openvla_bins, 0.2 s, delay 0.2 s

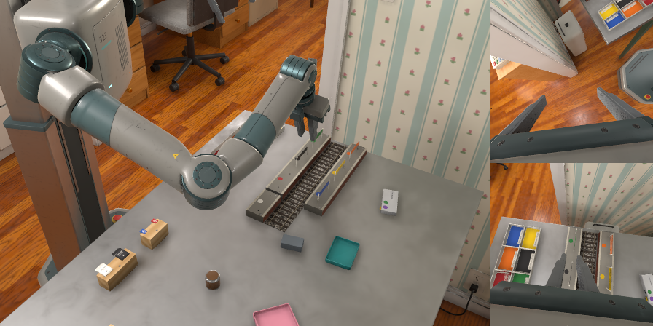R 172 -82 1384, 19 49 85, 85 36 -39, 26. L -28 -519 1695, 38 75 54, -73 60 -32, 128. Base. Camera 900, 0 -78 -63

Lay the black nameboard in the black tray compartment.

128 128 128 128 128 128 51 128 128 128 128 128 128 255 128 128 128
